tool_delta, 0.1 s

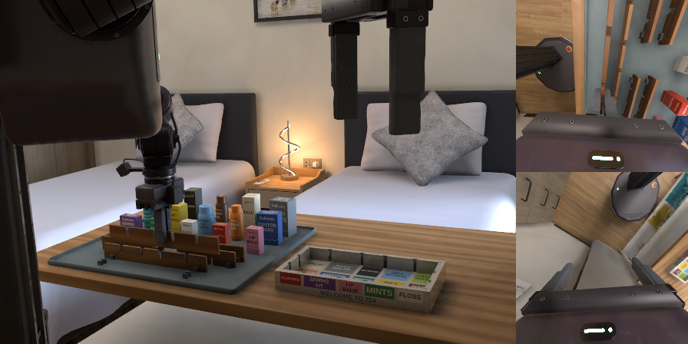R 90 44 471, 0 100 0, -20 0 98, 110. L -214 362 1190, 0 100 0, 45 0 89, 5. Base. Camera 448, -1 19 98, 100 4 0

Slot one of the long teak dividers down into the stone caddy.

R498501500 L448509499500500500495 B500500500
